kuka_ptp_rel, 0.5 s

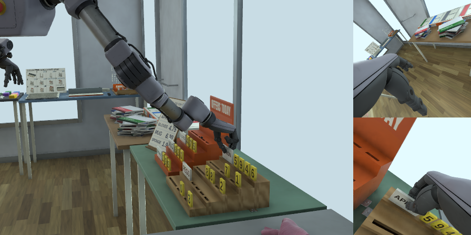R joints -17 40 64 -17 -32 93, 309 -703 136, 9 -17 -98, 47 -86 20, 6, tips 15 33 125, 21 55 125, 5 54 126, -11 40 66, -27 38 59. L joints 24 24 90 24 -77 0, 593 425 346, 0 0 -100, -100 0 0, 96, tips 15 12 123, 26 -105 124, 5 -106 125, -16 -106 122, -40 -102 103. Torso joints 715. Base. Camera -1168 -868 547, 95 24 -19, 24 -97 -2

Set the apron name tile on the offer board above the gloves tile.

R: PTP_REL {A1 1.18, A2 -1.12, A3 12.24, A4 -1.80, A5 -12.30, A6 -2.00}
R: GRIP(0.0)
R: SET_thumb({thumb_x 5.8, thumb_y 43.9, thumb_z -24.2})
R: SET_index({index_x -2.2, index_y -23.8, index_z -10.6})
R: SET_middle({middle_x 0.0, middle_y -15.3, middle_z -11.5})
R: SET_ring({ring_x 0.2, ring_y -0.7, ring_z -4.4})
R: SET_little({little_x 0.3, little_y 0.1, little_z -3.4})
